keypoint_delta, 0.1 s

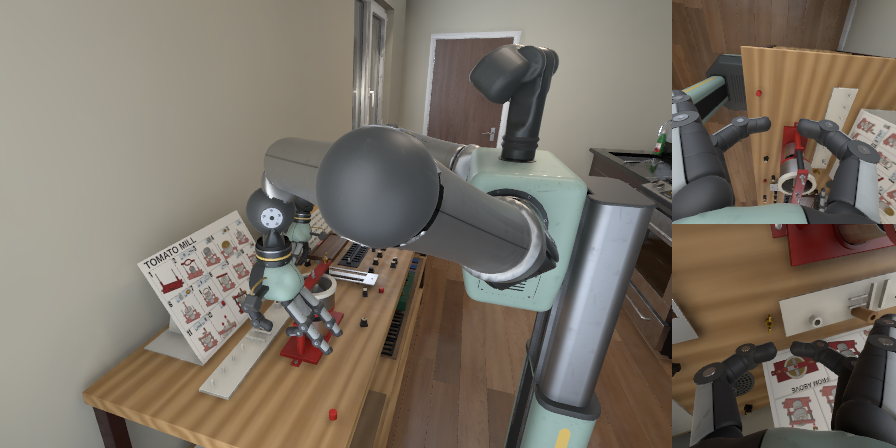R -121 559 1065, -9 98 -20, -40 -22 -89, 13, tips 0 -17 129, 23 99 132, 0 14 131, -23 102 130. L -99 422 549, 1 100 1, -94 0 33, 27, tips 0 23 129, 23 -100 131, 0 -21 131, -23 -102 129. Base. Camera 676, 0 36 93, 100 -1 0

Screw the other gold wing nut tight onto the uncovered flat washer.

R503539506494501497482495494t500500500i500503496m500500501r500501499 L500500500496500502505500499t500500500i500497497m500500500r500500500 B500500500
